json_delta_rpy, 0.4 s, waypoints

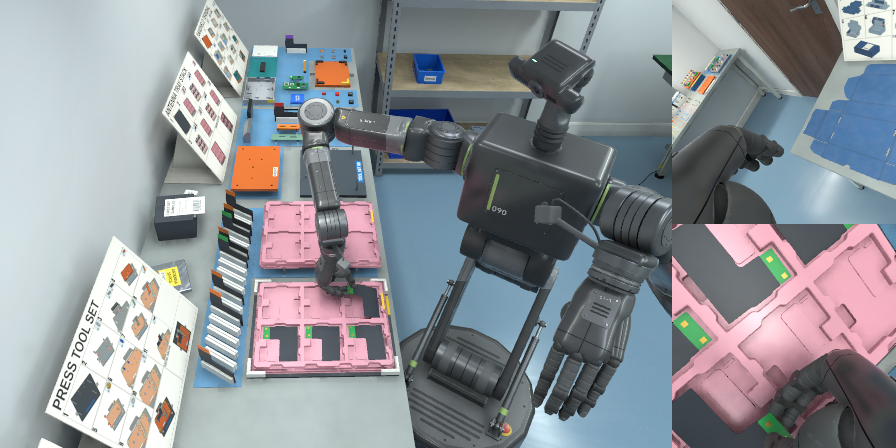R 304 -314 49, -47 44 -76, 56 -52 -65, 11, tips 15 34 124, 23 60 126, 7 59 125, -10 42 59, -22 41 53. L 607 166 487, 0 0 -100, -100 0 0, 96, tips 15 12 123, 21 -106 124, 4 -106 125, -13 -107 122, -28 -104 102. Base. Camera 1109 106 1095, -64 -37 -67, -53 85 4

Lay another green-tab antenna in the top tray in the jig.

{"right": {"position": {"x": 22.8, "y": -71.0, "z": 60.9}, "rotation": {"roll": -9.0, "pitch": -12.8, "yaw": 14.4}, "grip": 0.13, "thumb": {"thumb_x": 0.1, "thumb_y": -0.7, "thumb_z": 0.0}, "index": {"index_x": 0.0, "index_y": 1.0, "index_z": 0.1}, "middle": {"middle_x": 0.0, "middle_y": 0.6, "middle_z": 0.1}, "ring": {"ring_x": 0.0, "ring_y": -1.1, "ring_z": 7.0}, "little": {"little_x": 0.2, "little_y": -1.1, "little_z": 6.0}}, "left": {"position": {"x": -0.6, "y": -0.5, "z": 0.4}}}
